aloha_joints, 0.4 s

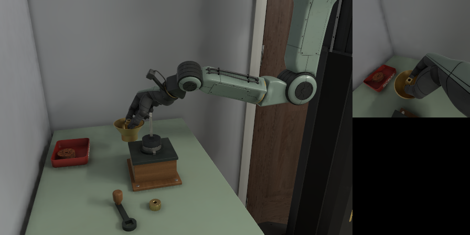R joints 6 -4 108 -34 -66 96, 592 -149 112, 61 4 -79, 7 -100 0, 9, tips 19 36 148, 21 75 150, 8 52 78, -14 50 70. Torso joints 726. Camera 704 761 504, -26 -89 -38, -96 28 0
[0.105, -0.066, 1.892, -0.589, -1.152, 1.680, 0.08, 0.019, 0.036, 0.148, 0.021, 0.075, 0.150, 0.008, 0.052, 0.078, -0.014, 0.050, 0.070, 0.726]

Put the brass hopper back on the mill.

[0.001, -0.063, 2.139, -0.584, -1.391, 1.586, 0.00, 0.021, 0.046, 0.146, 0.023, 0.064, 0.147, 0.008, 0.054, 0.075, -0.014, 0.051, 0.067, 0.726]
